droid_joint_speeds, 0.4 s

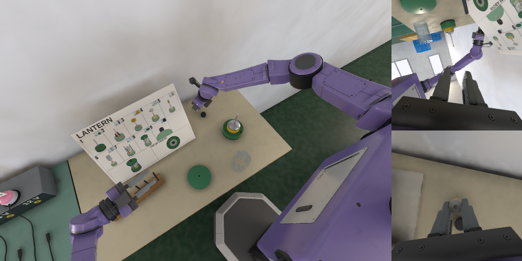R joints 80 18 69 58 67 55 22, 672 -121 50, 35 8 -93, 20 -98 0, 23. L joints 78 75 74 87 152 86 13, 470 273 222, 3 -99 -15, 91 -4 42, 27. Torso joints 827. Base. Camera 249 238 814, 37 -30 -88, -67 -74 -3

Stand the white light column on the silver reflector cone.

[0.45, 0.50, -0.09, 1.05, -0.26, 0.27, 0.44, 0.83, 0.00, 0.00, 0.00, 0.00, 0.00, 0.00, 0.01, 0.72, -0.002, 0.000, 0.000, 0.000]
